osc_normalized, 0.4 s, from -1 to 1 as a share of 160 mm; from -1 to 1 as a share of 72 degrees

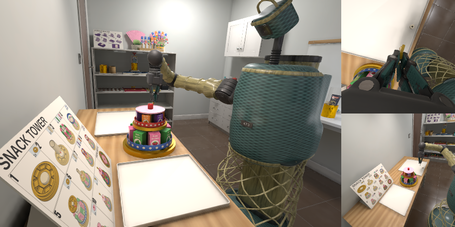R 445 -456 172, 0 -1 -100, -95 30 0, 6. Camera 1007 442 400, -58 -76 -29, -80 60 5

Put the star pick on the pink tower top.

[0.302, 0.412, 0.271, -0.003, 0.003, 0.000, 0.88]
